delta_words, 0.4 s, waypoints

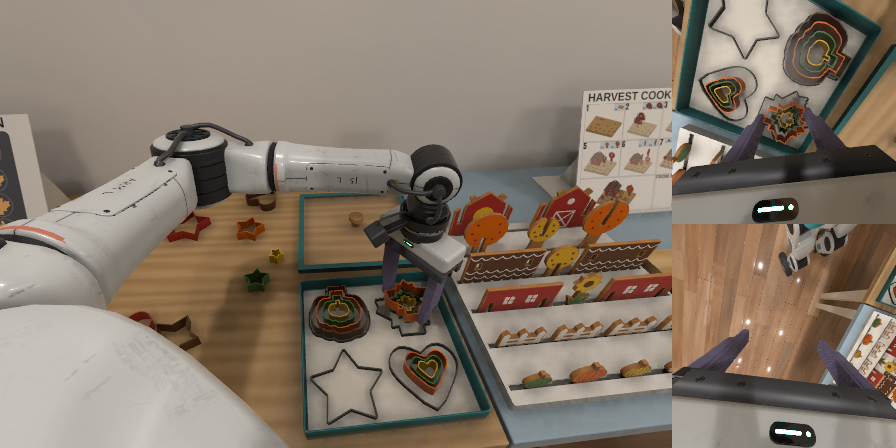R 431 204 -147, 0 100 0, -27 0 96, 128. L 124 484 365, 0 100 -1, -63 0 78, 73. Base. Head 40 40. Camera 527, 0 64 77, 100 0 0

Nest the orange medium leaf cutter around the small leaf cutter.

L down 17 close 8 B500500500 E500500
